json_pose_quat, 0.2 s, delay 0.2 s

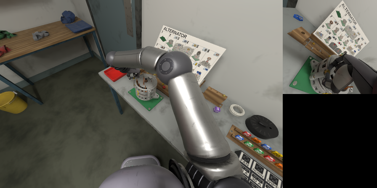R 575 -9 155, 1 0 -100, 37 -93 0, 3, tips 14 26 90, 15 47 92, 6 37 54, -9 34 49. Base. Head -6 54. Camera 122 -7 613, 58 -6 -81, -10 -100 0
{"arm": {"position": [0.575, -0.009, 0.155], "rotation": [0.001, 0.982, 0.188, 0.003], "gripper": 0.003, "thumb": [0.014, 0.026, 0.090], "index": [0.015, 0.047, 0.092], "middle": [0.006, 0.037, 0.054], "ring": [-0.009, 0.034, 0.049]}, "base": [0.000, 0.000, 0.000], "head": [-0.098, 0.949]}

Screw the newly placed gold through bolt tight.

{"arm": {"position": [0.576, -0.008, 0.155], "rotation": [0.004, 0.852, 0.524, 0.002], "gripper": 0.010, "thumb": [0.014, 0.021, 0.090], "index": [0.015, 0.052, 0.092], "middle": [0.006, 0.037, 0.056], "ring": [-0.009, 0.034, 0.050]}}
